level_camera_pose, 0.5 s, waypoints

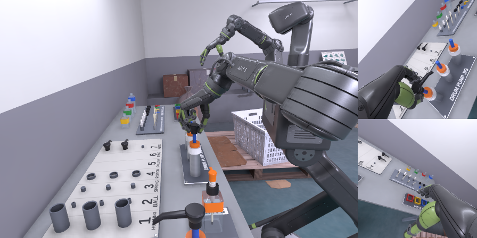R 180 78 1164, 0 100 0, -98 0 19, 96, tips 15 -12 123, 21 106 124, 4 106 125, -13 107 122, -28 104 102. L 39 243 632, -4 100 0, 92 4 -40, 18, tips 15 -29 124, 23 -61 125, 6 -62 124, -10 -43 56, -22 -42 51. Base. Camera 413, -1 31 95, 100 4 0
R545520541500600500402500519096t500500500i500500500m500500500r500500500l500500500 L510561408496600500592504460018t500500500i500500500m500500500r500500500l500500500 B500500500

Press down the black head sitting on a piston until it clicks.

L510555408501600499592498460035t500507501i500490501m500490501r500501507l501502505
